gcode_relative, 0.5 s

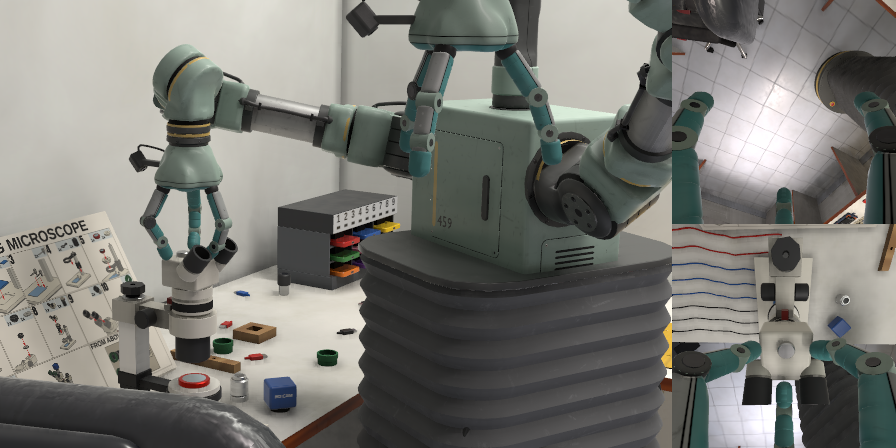R 448 -176 289, -1 -2 -100, -100 -2 1, 51, tips 0 -34 145, 31 19 145, -27 16 145. L 427 420 505, -1 0 -100, 0 -100 0, 142, tips 0 82 147, 71 -41 147, -71 -41 147. Base. Camera 998 1191 638, -49 -85 -21, -87 50 2

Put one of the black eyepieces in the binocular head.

T1 G91 G1 X-1.6 Y-97.3 Z14.7 A0.5 B-0.2 C8.2 S47.6
T1 M100 (thumb) 0.0 -11.1 5.6
T1 M100 (index) 13.8 8.7 7.5
T1 M100 (middle) -18.0 10.6 8.6
T2 G91 G1 X-0.2 Y-0.3 Z0.2
